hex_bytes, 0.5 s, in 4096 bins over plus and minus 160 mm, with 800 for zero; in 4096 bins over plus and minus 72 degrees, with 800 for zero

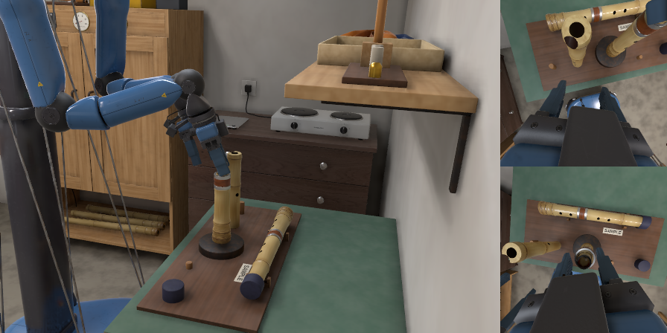R -55 378 1100, 38 92 3, 7 0 -100, 47. L -117 412 1271, 34 90 -26, -61 0 -79, 65. Base. Camera 623, 1 32 95, 100 -4 0

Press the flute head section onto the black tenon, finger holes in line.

4CB8D57D77C77F48AA7EB81155880C73A85E980341800800800
